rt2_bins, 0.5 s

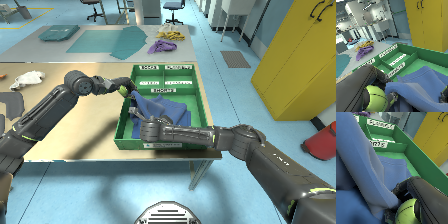R 468 43 857, 18 22 -96, 77 -64 0, 16, tips 16 36 121, 21 66 124, 4 69 124, -12 69 122, -27 71 109. L 543 148 991, 4 -39 -92, -92 36 -19, 0, tips 18 -47 122, 21 -65 127, 4 -51 123, -12 -51 122, -28 -53 109. Base. Head 0 50. Camera 101 2 1423, 64 0 -77, 0 -100 0

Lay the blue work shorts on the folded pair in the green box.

0 128 128 128 128 128 128 149 127 117 130 128 133 128 128 131 128 128 132 128 128 132 128 128 127 128 128 128 128 255 128 128 128 128 128 128 128 128 128 128 128 128 128 128 128 128 128 128 128 128
